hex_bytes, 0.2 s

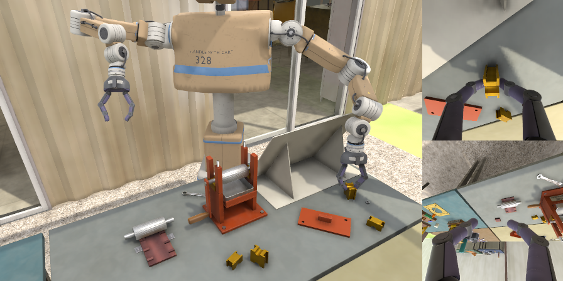R -363 451 1011, -2 84 -53, 99 7 8, 54, tips 0 -35 146, 0 35 146. L 496 746 933, -1 98 -21, 100 0 -5, 19, tips 0 17 145, 0 -19 146. Base. Camera 788, -2 49 87, 100 5 0

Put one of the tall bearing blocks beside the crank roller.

80080080080080080091E800800800800800800800800800800800800F85800800800800800800800800800
